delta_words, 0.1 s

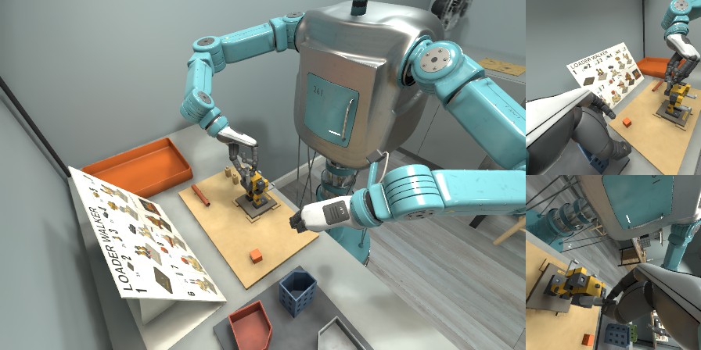R -66 491 550, 8 87 -48, 99 -3 12, 1, tips 17 35 124, 17 59 125, 7 45 63. L 82 456 347, -11 88 45, 98 0 22, 33, tips 15 -14 124, 15 -80 126, 6 -43 74. Base. Camera 1465, -3 67 74, 100 4 0

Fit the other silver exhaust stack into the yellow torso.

R left 1 down 4 tipaway 0 close 1t502514495i501486495m500500500 L right 0 close 1t500500500i500500500m500500500 B500500500
